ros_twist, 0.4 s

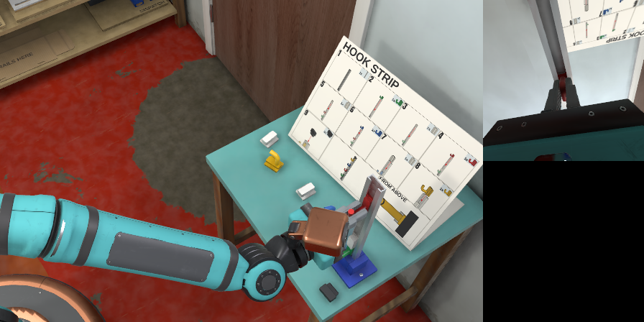R 632 -572 269, 92 -40 2, 40 92 0, 10. Camera 84 -691 1243, 45 31 -84, 57 -82 0

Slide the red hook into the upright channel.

twist: {linear: {x: -0.001, y: -0.001, z: -0.189}, angular: {x: 0.00, y: 0.00, z: 0.02}}
gripper: {position: 0.000}
